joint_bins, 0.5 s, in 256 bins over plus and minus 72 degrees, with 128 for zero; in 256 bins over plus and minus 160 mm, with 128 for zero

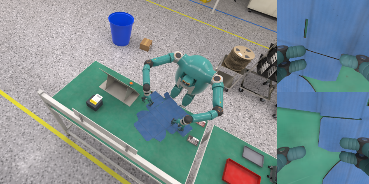R joints 84 54 -66 77 94 -78 -49, 571 -182 27, 1 22 -98, 3 97 22, 48, tips 0 -34 130, 12 32 130, -12 32 130. L joints 83 51 -62 72 92 -82 -55, 583 182 28, -1 -22 -98, 4 97 -22, 48, tips 0 33 130, 12 -32 130, -12 -32 131. Torso joints 456. Base. Camera 1404 208 1464, -50 -31 -81, -64 76 10

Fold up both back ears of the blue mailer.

126 128 126 137 122 134 152 96 128 129 127 128 128 128 128 128 128 134 112 128 88 128 124 90 97 128 128 127 128 128 128 128 128 128 128 128 128 128
